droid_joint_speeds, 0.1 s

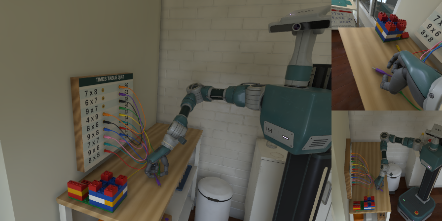R joints 81 63 -110 115 -141 37 -103, 505 -159 16, -3 24 -97, 99 11 0, 11, tips 18 29 106, 18 65 108, 6 43 74, -10 40 66, -21 39 59. Torso joints 591. Base. Camera 667 543 511, -24 -93 -26, -97 24 5

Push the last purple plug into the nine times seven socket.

[-0.14, -0.07, 0.03, -0.05, -0.18, -0.01, 0.13, 0.89, 0.000, 0.000, 0.000, 0.000, 0.000, 0.000, 0.000, 0.000, 0.000, 0.000, 0.000, 0.000, 0.000, 0.000, 0.000, 0.000, 0.000, 0.000, 0.00]
